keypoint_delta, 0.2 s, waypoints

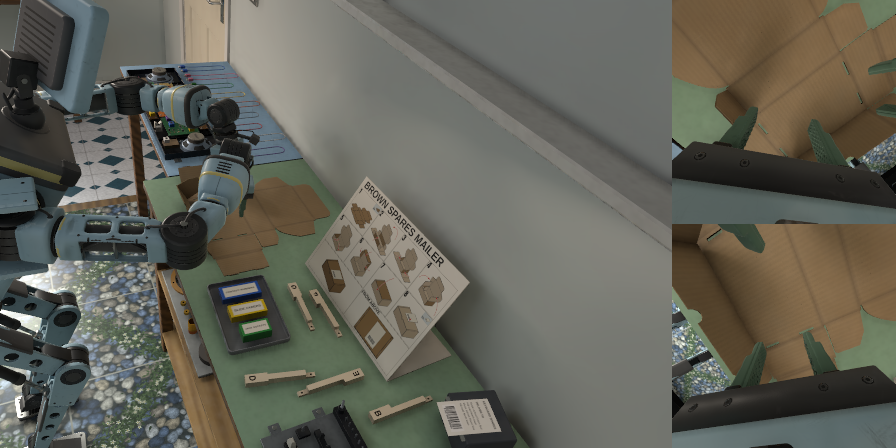R -168 936 1220, -7 99 13, 97 3 24, 53. L -186 931 1369, 15 97 -17, -37 -10 -92, 71. Base. Camera 1017, 8 61 79, 99 -14 0

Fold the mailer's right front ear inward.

R414487422571505512494497462 L481542452431507521538495466 B500500500
